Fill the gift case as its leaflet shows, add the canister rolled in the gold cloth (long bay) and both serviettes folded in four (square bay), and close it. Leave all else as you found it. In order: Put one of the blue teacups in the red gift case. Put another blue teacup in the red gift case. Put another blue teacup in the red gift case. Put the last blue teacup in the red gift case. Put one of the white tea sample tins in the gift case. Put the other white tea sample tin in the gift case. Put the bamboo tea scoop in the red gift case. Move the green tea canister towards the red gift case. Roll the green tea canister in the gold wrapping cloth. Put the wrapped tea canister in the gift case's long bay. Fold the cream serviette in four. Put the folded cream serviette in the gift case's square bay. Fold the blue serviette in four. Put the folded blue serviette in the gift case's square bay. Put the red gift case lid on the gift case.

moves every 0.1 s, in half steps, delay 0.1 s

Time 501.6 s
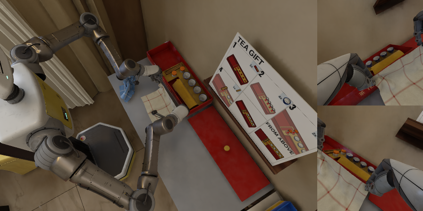C566 R515761352509595529576475559000t517543634i520555635m507549567r489546561e467716237 L486761404529595493410525466000t517458635i518444636m507452567r489454560e388701462

Rt502520492 Lt503477491
Rt502520492 Lt503477491
Rt502520492 Lt503477491
Rt502520492 Lt503477491
Rt502520492 Lt503477491
Rt502520492 Lt503477491
Rt502520492 Lt503477491
Rt502520492 Lt503477491
Rt502520492 Lt503477491
Rt502520492 Lt503477491
Rt502520492 Lt503477491
Rt502520492 Lt503477491
Rt502520492 Lt503477491
Rt502520492 Lt503477491
Rt502520492 Lt503477491
Rt502520492 Lt503477491
Rt502520492 Lt503477491
Rt502520492 Lt503477491
Rt502520492 Lt503477491
Rt502520492 Lt503477491
Rt502520492 Lt503477491
Rt502520492 Lt503477491
Rt502520492 Lt503477491
Rt502520492 Lt503477491
Rt502520492 Lt503477491
Rt502520492 Lt503477491
Rt502520492 Lt503477491
Rt502520492 Lt503477491
Rt502520492 Lt503477491
Rt502520492 Lt503477491
Rt502520492 Lt503477491
Rt502520492 Lt503477491
Rt502520492 Lt503477491
Rt502520492 Lt503477491
Rt502520492 Lt503477491
Rt502520492 Lt503477491
Rt502520492 Lt503477491
Rt502520492 Lt503477491
Rt502520492 Lt503477491
Rt502520492 Lt503477491
Rt502520492 Lt503477491
Rt502520492 Lt503477491
Rt502520492 Lt503477491
Rt502520492 Lt503477491
Rt502520492 Lt503477491
Rt502520492 Lt503477491
Rt502520492 L496498500t503477491
R490498497501502498500t502520492 L490498497501498498500t503477491
R483500493502502497500t502520492 L485500494503498495500t503477491
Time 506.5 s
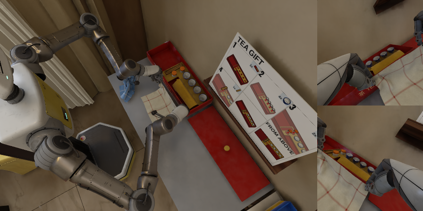C566 R515761352510595529576474559000t517543634i520555635m507549567r489546561e467716237 L486761404529595493410525466000t517458635i518444636m507452567r489454560e388702461

R474504490504502493500t502520492 L478504490504498493500t503477491
R468506487502504492500t502520492e477524487 L473506487506496494500t503477491
R465508485502504492500t502520492e476524486 L471508486507496492500t503477491
R467510486503504490500t502520492e473528487 L472510484507496492500t503477491
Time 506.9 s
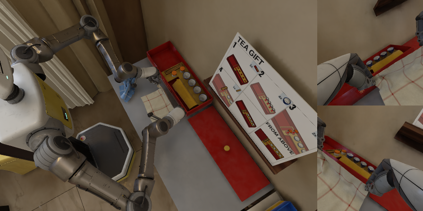C566 R511762350514594530576470557000t517543634i520555635m507549567r489546561e463720234 L483762402533594496411530464000t517458635i518444636m507452567r489454560e386705461

R467512486503504490500t502520492 L472514484507496492500t503477491
R466514488503504490500t502520492 L474514485507498492500t503477491
R466516488503504490500t502520492 L473514487507498492500t503477491
R467516489501504489500t502520492 L471516486507496492500t503477491e497524489
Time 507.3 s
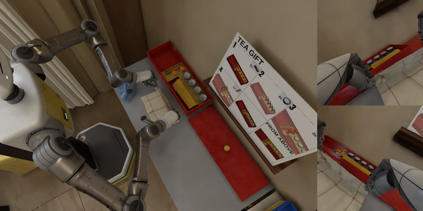C566 R504764347522592532576463554000t517543634i520555635m507549567r489546561e456726230 L477765399539592502414537464000t517458635i518444636m507452567r489454560e385711459

R470518488501504489500t502520492 L472518484507496492500t503477491
R470520488503504490500t502520492 L474518485508498493500t503477491
R468520487503504490500t502520492 L473520487508498493500t503477491
R470518488503506490500t502520492 L473520487507496492500t503477491
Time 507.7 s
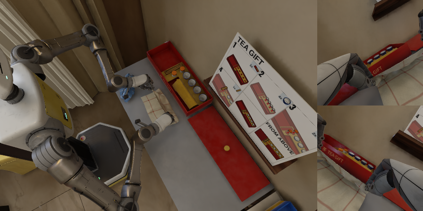C566 R498768345530590533574457551000t517543634i520555635m507549567r489546561e447734228 L472768396544590508417543464000t517458635i518444636m507452567r489454560e384717457

R472520489503506490500t502520492 L476520486507496492500t503477491
R472522489503504490500t502520492 L476522486507496492500t503477491e498526483
R470522488501504489500t502520492e459526495 L476522486507496492500t503477491e498524483
R472522489503506490500t502520492e458526497 L476522486507496492500t503477491e495526484
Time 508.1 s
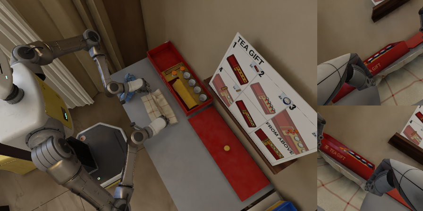C566 R493773342537587533573450547000t517543634i520555635m507549567r489546561e437741227 L467773393549586514421550464000t517458635i518443636m507452567r489454560e382724453

R472522489502504492500t502520492 L476522489506498494500t503477491e494524485
R472522489502504492500t502520492 L476522489506498494500t503477491
R474522490501504494500t502520492 L476522489505498496500t503477491
R475522491500504496500t502520492 L478520490504498497500t503477491
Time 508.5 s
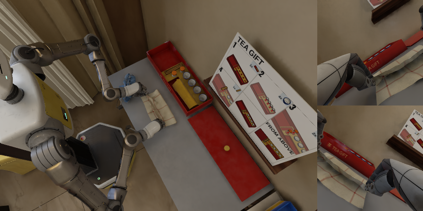C566 R487777339544583533571445544000t517543634i520555635m507549567r489546561e428746226 L462778391552583518424555465000t517458635i518443636m507452567r489454560e381729450

R479516493500502496500t502520492 L482516492502500497500t503477491
R484510496502502497500t502520492 L487510495501500498500t503477491
R490504497t502520492 L492504498t503477491
Rt502520492 Lt503477491
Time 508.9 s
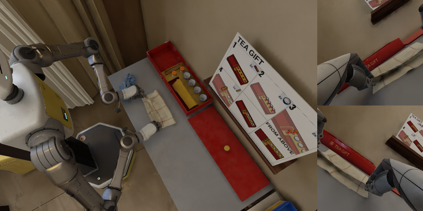C566 R483781338547582533570443542000t517543634i520555635m507549567r489546561e421749225 L459781389554582520426558466000t517458635i518443636m507452567r489454560e379733448

Rt502520492 Lt503477491
Rt502520492 Lt503477491
Rt502520492 Lt503477491
R496500500t502520492 Lt503477491
R495500497t502520492 L497498498t503477491
R491500495t502520492 L493498496t503477491
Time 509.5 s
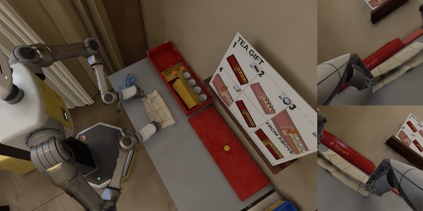C566 R483782337547582533570443542000t517543634i520555635m507549567r489546561e420750225 L459782389554582520426557466000t517458635i518443636m507452567r489454560e379733448

R489500496t502520492 L491500495t503477491
R489500496498498499500t502520492 L492500498t503477491
Rt502520492 L494498499t503477491
R497498498t502520492 L496498500t503477491
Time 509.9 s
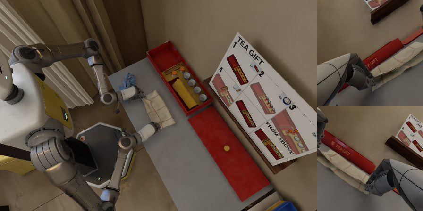C566 R481782336547582533570443543000t517543634i520555635m507549567r489546561e419749224 L457782388554582520426557466000t517458635i518443636m507452567r489454560e378734447

Rt502520492 Lt503477491
R497498501t502520492 Lt503477491
Rt502520492 Lt503477491
Rt502520492 Lt503477491
Rt502518493i502483493m500500501 Lt502480492i503520491m500500501r500500501
Rt501508496i500494497m500499505r500499504 Lt501490496i501509496m500501506r500502505
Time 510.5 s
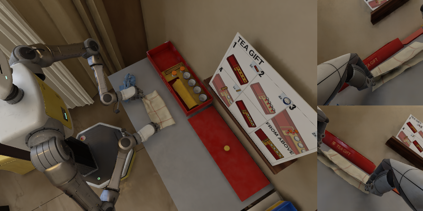C566 R481782336547582533570443543000t517543634i519555635m507549567r489546561e419749224 L457782388554582520426557466000t517458635i518443636m507452567r489454560e378734447

Rt499496499i499507500m500500507r500497507 Lt499503499i499496499m500501510r500503507
Rt499492500i499511500m500499507r500499507 Lt499507500i499491500m500499508r500501506
Rt498492501i498512501r500499506 Lt499509500i499490499m500500507r500501506
Ri499507501m500500503r500500504 Lt499506500i499493500r500500505
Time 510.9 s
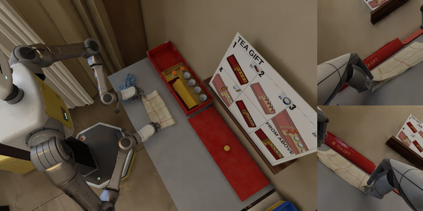C566 R481782336547582533570443543001t516538634i517562635m507548575r489544568e419749224 L457782388554582520426557466001t516462634i517438635m507452577r489456567e378734447

Rt500498500m500500502 Lt500502500i499498500m500500502
Ri500499500m499500502 Lm500500501
Ri500499500m499500502r500500501
Rm500500502
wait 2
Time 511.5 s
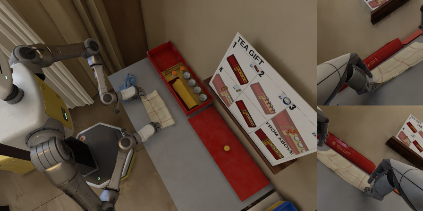C566 R481782336547582533570443543006t516535634i517566636m507548579r489544572e419749224 L457782388554582520426557466006t516466634i517433635m507453580r489456571e378734448

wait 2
R491498495 L492498498e504496500
R486496492 L485498494
R480492487 L477494492502502501500
R478488486501500503500 L473490492
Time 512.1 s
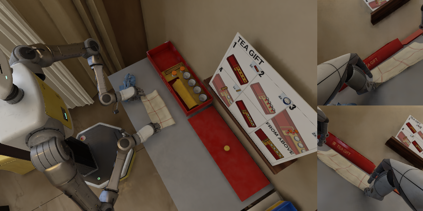C566 R479782335547582533570443543006t516535634i517566636m507548580r489544572e418749223 L455782387554582520425557466006t516466634i517434635m507453580r489456571e379734447

R478484486497494505500e513476477 L474484492498506503500
R482478487493488508500 L479480493495510509500
R488474489492486509500 L482476495496512511500
R490472490494486510500 L483472497496512511500e500466528
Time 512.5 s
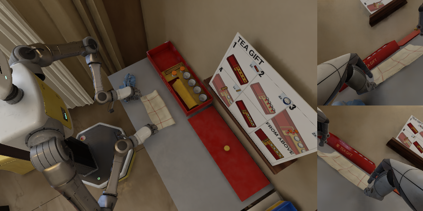C566 R475778332542585533570447548006t516535634i517566636m507548580r489544572e419744218 L450778385551585516421553469006t516466634i517434635m507453580r489456571e377733450

R491474492495488509500 L488472498497510510500
R493478496494492506500 L491478500498508508500
R497486498 L494488499
R498494499 L497494501
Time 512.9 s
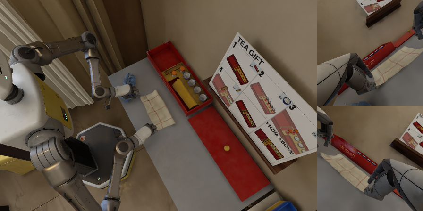C566 R474774330534588532568453556006t516535634i517566636m507548580r489544572e426736213 L448774385546588511416547474006t516466634i517434635m507453580r489456571e377727455

hold
hold
R502494501499494502500t500499500i500502500 L503494502499506502500t500502500i500498500
R503488502495488504500t499495500i499505500 L509490505500514504500t499505500i499495500
R504484505493482508500t499492500i500509500 L514484508501522510500t499508500i500492500
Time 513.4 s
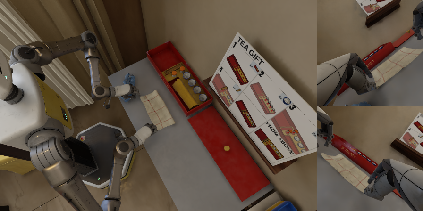C566 R474773330533589533568454557007t516534634i517566636m507548580r489544572e428734213 L448773385546588510415547475007t516466634i517433635m507453581r489456571e377725456

R506482506492476509500t498490500i499511500 L518482508502528513500t499510500i500490500e512428536
R506480506491474509500i500508500 L521480507501532514500i500492500e513422535
R506482506490474510500 L522482506501532514500e510424531
R506484506490474510500 L523482504499532513500e510426526
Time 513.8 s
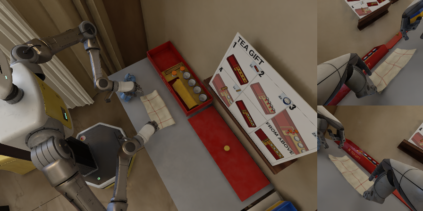C566 R475770331523592532560461570022t514524634i516577636m507548580r489544572e439722211 L453770386539592504408539493022t514476634i517423635m507452581r489456571e379712462

R506484506490472510500 L525484505499532513500e511428522
R506486506491472511500 L525488505501530514500e515434513
R506488506491474511500 L526488503501530514500e518436508
R506492506490474510500 L529490502501532514500e525436500
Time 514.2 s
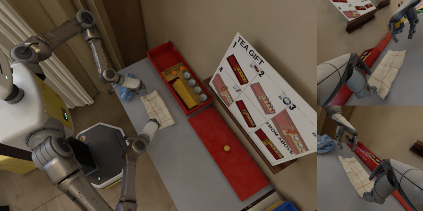C566 R476768333510596528547471583024t514523634i516579636m507548580r489544572e452706212 L458768386529596497406530515024t514477634i516421635m507453581r489456571e382698466

R505492507491474509500 L530492501500532512500e527440497
R504494509493472501500 L530494501505532507500
R500496512493470492500 L531498499508532502500
R496500516492470489500 L533498498509532500500
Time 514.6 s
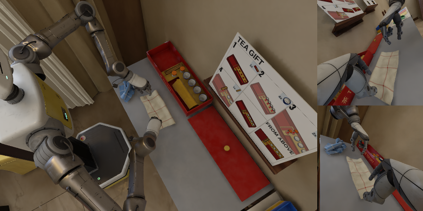C566 R477767334500597523531478593024t514523634i516579636m507548580r489544572e461694217 L464767386520598494410521538024t514477634i516421635m507453581r489456571e388685466

R492502523493470487500 L537500496512530500500
R489502528493470487500 L540502495512530500500
R488504530493470487500 L539506492512530500500
R486504533493470487500 L538506489510532499500
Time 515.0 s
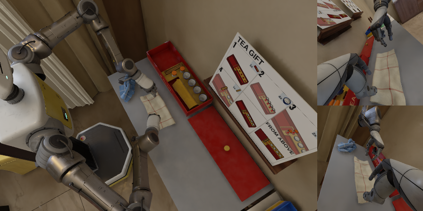C566 R477768338505598518507481598024t514523634i516579636m507548580r489544572e468688224 L473767385519598497421517559024t514477634i516421635m507453581r489456571e396678461

R485506535493470487500 L536504486510532499500
R487508536493470487500 L532506484512530500500
R486508538495470488500 L531508478512530500500
R485510542494474490500 L529512473510526499500
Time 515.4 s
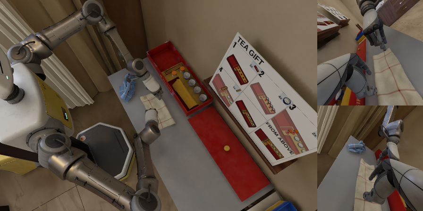C566 R475770346511598516483486598024t514523634i516579636m507548580r489544572e476684235 L481769382519598501438511577024t514477634i516421635m507453581r489456571e405674452

R486514549493480492500 L528516467507522499500
R483520555495484493500 L526520462505518498500
R485528556495486493500 L524526461505518498500
R488534542494488494500 L518534469505516498500
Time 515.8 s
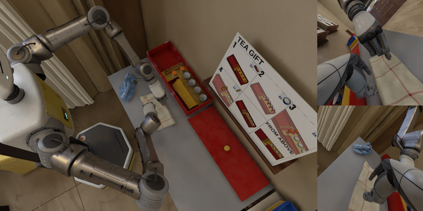C566 R472773356515598514467492594024t514523634i516579636m507548580r489544572e483683250 L488773375520598503452507588024t514477634i516421635m507453581r489456571e414674442

R490536526494490494500 L511536481505512498500
R493532512497494496500 L502534492503508499500
R495526504 L498528499
R497516501 L497514501
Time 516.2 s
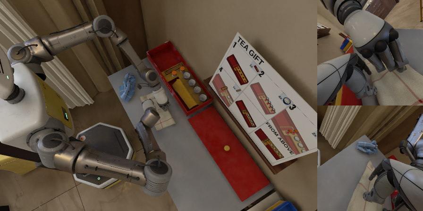C566 R471781362518598511460497591024t514523634i516579636m507548580r489544572e485688260 L491781371520598505461504592024t514477634i516421635m507453581r489456571e419680435

hold
hold
hold
L497500501
R497500501 L497502501
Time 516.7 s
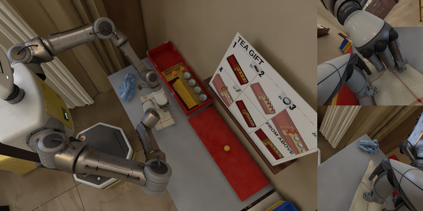C566 R471783362518598512460496591024t514523634i516579636m507548580r489544572e485690260 L491783371520598505461504592024t514477634i516421635m507453581r489456571e418682435

L497502501
R497500501 L499502502
R498500499 L500502500
R497502501 L500504500
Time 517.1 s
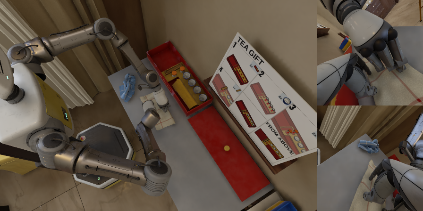C566 R471784362518598512460496591024t514523634i516579636m507548580r489544572e485690260 L491784371520598505461504592024t514477634i516421635m507453581r489456571e418683434

hold
hold
R499500502
R499502502
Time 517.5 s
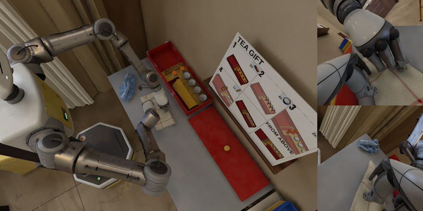C566 R471784362518598512460496591024t514523634i516579636m507548580r489544572e485690260 L491784371520598505461503592025t514478634i516421635m507453581r489456571e419683434

Lt500499500
R498502499
hold
hold
Rt500499500
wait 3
Rt500501500i500498500 Lt501497500i500501500
Rt501504500i500494500 Lt501494500i500505500
R499502502t501508501i500491500 Lt502491500i500508500
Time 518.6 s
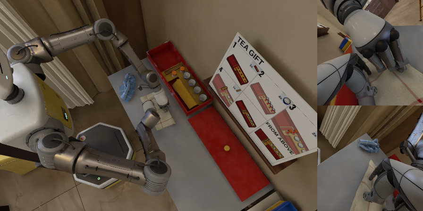C566 R471784362518598512460497591024t514523634i517578636m507548580r489544572e485691260 L491784371520598505461503592024t514477634i516421635m507453581r489456571e419683434

Rt502511501i500489500 Lt502488500i500511500
R497504501t502511500i500494500 Lt500496499i500503499
Rt501506499i500495499 Lt501487497i501510497m500500497r500500498
R496504500t501505498 Lt502480494i502517494r500500497
